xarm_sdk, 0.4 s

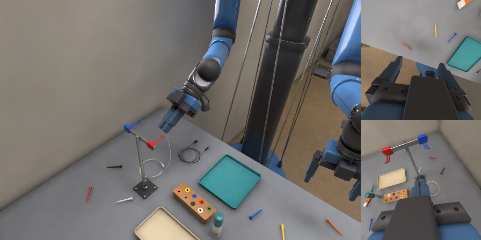R 557 -188 197, 77 -24 -59, -32 -95 -3, 5. L 508 280 182, 0 0 -100, 0 -100 0, 94. Camera 1026 148 728, -65 -39 -66, -51 86 0
right.set_servo_cartesian([557.1, -188.1, 196.7, -176.6, -54.0, -21.6])
right.set_gripper_position(45)
left.set_servo_cartesian([508.0, 279.8, 181.5, -180.0, 0.0, 0.0])
left.set_gripper_position(850)

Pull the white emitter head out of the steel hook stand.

right.set_servo_cartesian([531.8, -199.9, 115.1, -176.5, -39.4, -30.7])
right.set_gripper_position(1)
left.set_servo_cartesian([507.8, 279.6, 181.6, -180.0, 0.0, 0.0])
